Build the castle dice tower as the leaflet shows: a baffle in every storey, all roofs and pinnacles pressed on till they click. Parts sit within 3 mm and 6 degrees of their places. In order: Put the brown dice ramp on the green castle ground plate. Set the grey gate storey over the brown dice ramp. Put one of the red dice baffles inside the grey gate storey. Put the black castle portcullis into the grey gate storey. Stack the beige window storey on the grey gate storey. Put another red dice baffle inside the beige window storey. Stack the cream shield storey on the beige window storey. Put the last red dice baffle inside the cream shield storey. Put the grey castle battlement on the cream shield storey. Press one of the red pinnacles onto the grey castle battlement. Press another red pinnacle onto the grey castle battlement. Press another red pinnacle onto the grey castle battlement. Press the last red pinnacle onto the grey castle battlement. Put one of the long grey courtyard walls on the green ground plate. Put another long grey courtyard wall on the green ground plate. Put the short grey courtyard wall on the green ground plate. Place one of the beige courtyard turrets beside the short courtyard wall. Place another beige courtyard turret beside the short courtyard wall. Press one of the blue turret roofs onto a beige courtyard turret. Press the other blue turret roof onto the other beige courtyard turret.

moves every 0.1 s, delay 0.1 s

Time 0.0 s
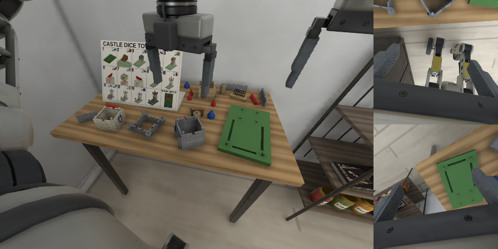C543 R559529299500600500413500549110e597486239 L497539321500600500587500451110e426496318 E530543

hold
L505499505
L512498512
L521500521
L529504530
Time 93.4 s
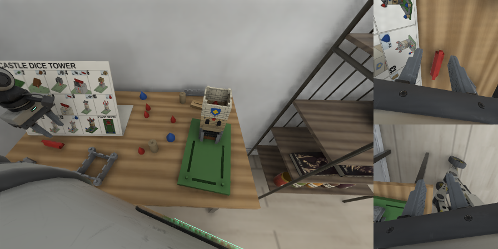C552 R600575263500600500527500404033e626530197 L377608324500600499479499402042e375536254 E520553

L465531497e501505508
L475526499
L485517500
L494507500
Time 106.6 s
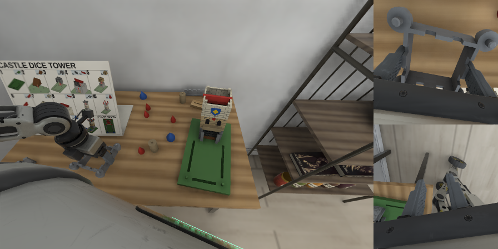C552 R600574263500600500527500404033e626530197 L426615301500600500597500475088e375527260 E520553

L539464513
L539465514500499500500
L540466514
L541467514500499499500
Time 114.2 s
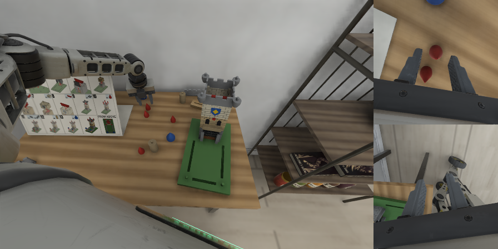C552 R600574263500600500527500404033e626530197 L451623376497599513598500521043e413538316 E520553

L500514500
L500505500
hold
L500500500501500500460
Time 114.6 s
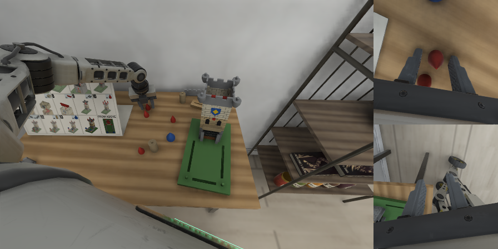C552 R600574263500600500527500404033e626530197 L451630376497599513598500521043e415541317 E520553

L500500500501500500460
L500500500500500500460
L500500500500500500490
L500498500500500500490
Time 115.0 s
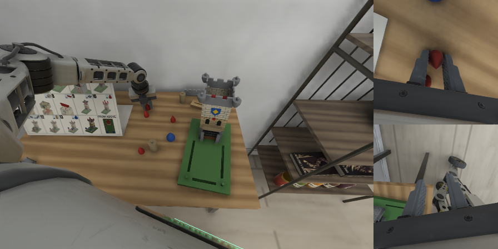C552 R600574263500600500527500404033e626530197 L451630376497599514598500521024e415541317 E520553

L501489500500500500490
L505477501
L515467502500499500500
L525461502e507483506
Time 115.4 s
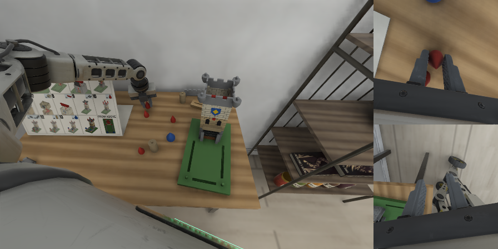C552 R600574263500600500527500404033e626530197 L452625376497599514598500521024e414539316 E520553

L532460501499498500500e512482508
L535461499e515484509
L537463496500498500500e515486508
L537462495500498500500e516485507
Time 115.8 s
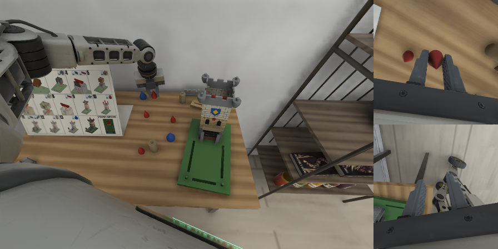C552 R600574263500600500527500404033e626530197 L465608376497599513597500523024e418532319 E520553

L537463492500498500500e518485507
L537464491500498500500e520484507
L537465489500498500500
L537465487500498500500
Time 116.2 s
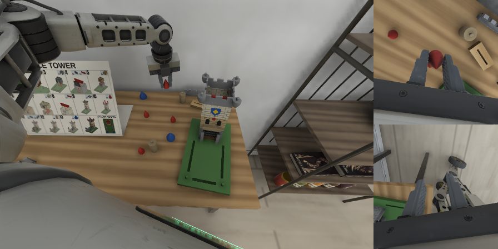C552 R600574263500600500527500404033e626530197 L481592373496599514597500526024e426526323 E520553

L536465484500498500500
L535465482500498500500
L535466480499498500500e524482502
L535468477499498500500e525481501
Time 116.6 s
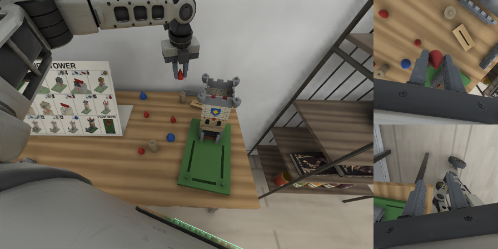C552 R600575263500600500527500404033e626530197 L497577366496599514596500529024e435519325 E520553

L534469475500498500500
L531473474500498500500
L524482477
L518492481
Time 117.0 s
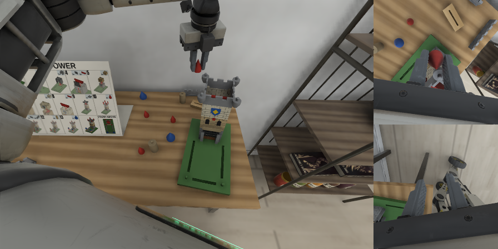C552 R600575263500600500527500404033e626530197 L511563356495599513595500532024e446512325 E520553

L509497490
L503499497
hold
hold
